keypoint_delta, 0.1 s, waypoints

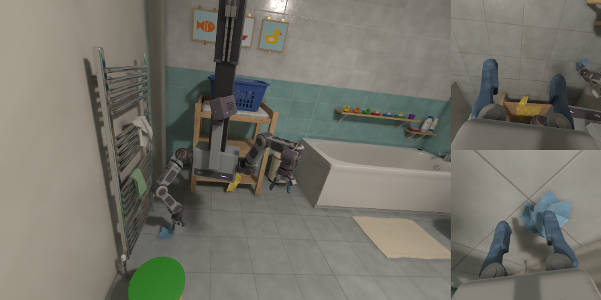R -244 1195 1106, -11 99 8, -46 2 -89, 44. L 335 534 778, 0 100 0, -99 0 11, 72. Base. Camera 1303, 5 41 91, 99 -12 0

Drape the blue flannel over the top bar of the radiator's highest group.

R454524500497498506480497516 L500500500 B500500500
